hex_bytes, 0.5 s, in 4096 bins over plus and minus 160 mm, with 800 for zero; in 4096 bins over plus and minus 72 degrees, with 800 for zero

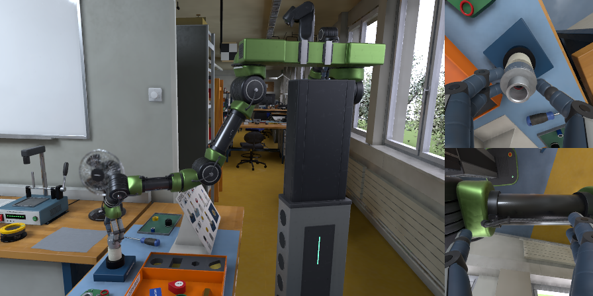R 537 -68 1495, 0 100 0, -18 0 98, 126, tips 0 -75 145, 12 74 147, -12 74 147. L -426 568 1098, 1 100 -1, -70 1 71, 41, tips 0 30 145, 12 -28 146, -12 -28 146. Base. Camera 1558, 0 18 98, 100 -1 0

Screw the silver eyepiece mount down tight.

7FC8018018008008000008008008008008008008008008007FC8007F5800804DB0CBB80085381C8007CE8138007C980E800800800
